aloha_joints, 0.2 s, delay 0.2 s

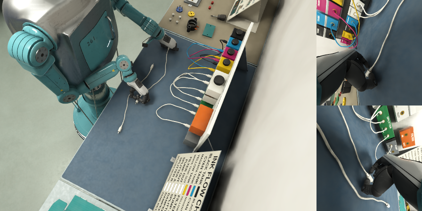R joints 4 -1 -52 104 -42 -95 39, 339 -58 -2, -1 -37 -93, 100 -4 1, 11, tips 17 29 107, 17 66 108, 6 43 74. L joints -14 24 -12 124 -16 -74 22, 344 324 -2, -3 37 -93, -100 -8 0, 11, tips 18 -29 107, 18 -65 108, 6 -44 74. Torso joints 392. Base. Camera 605 -533 1088, -14 41 -90, 90 42 6
[-0.251, 0.422, -0.213, 2.156, -0.276, -1.292, 0.391, 0.11, 0.018, -0.029, 0.107, 0.018, -0.065, 0.108, 0.006, -0.044, 0.074, 0.077, -0.014, -0.906, 1.814, -0.732, -1.650, 0.688, 0.11, 0.017, 0.029, 0.107, 0.017, 0.066, 0.108, 0.006, 0.043, 0.074, 0.392, 0.000, 0.000, 0.000]

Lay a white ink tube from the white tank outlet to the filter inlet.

[-0.251, 0.421, -0.214, 2.145, -0.276, -1.282, 0.394, 0.03, 0.018, -0.034, 0.107, 0.019, -0.060, 0.108, 0.007, -0.044, 0.074, 0.077, -0.011, -0.904, 1.810, -0.729, -1.644, 0.690, 0.04, 0.017, 0.033, 0.107, 0.017, 0.060, 0.108, 0.006, 0.044, 0.074, 0.392, 0.000, 0.000, 0.000]
